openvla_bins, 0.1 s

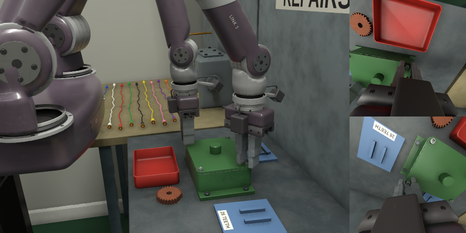R 164 96 740, 5 94 33, -71 -20 68, 20. L 34 56 871, 6 94 34, -14 -32 93, 20. Base. Camera 428, -6 -94 -34

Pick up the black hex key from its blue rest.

128 125 127 128 128 128 55 128 125 127 128 128 128 53 128 128 128
